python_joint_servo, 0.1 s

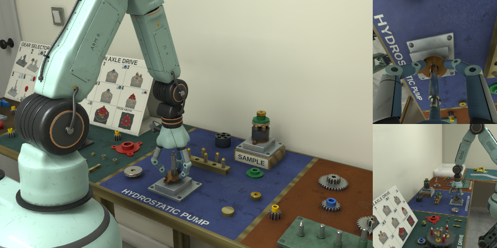R joints 6 23 133 2 16 33, 336 -37 59, 1 -1 -100, 77 -64 1, 43, tips 0 -30 145, 26 15 146, -25 14 146. Torso joints 283. Base. Camera -508 -736 657, 73 57 -38, 60 -80 -3
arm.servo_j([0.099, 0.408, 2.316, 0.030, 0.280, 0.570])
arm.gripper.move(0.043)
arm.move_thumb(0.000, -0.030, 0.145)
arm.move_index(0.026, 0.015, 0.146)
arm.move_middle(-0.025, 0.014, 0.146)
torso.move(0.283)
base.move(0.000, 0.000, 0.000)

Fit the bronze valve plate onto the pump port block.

arm.servo_j([0.099, 0.436, 2.315, 0.036, 0.252, 0.563])
arm.gripper.move(0.028)
arm.move_thumb(0.000, -0.020, 0.142)
arm.move_index(0.011, 0.006, 0.139)
arm.move_middle(-0.011, 0.006, 0.140)
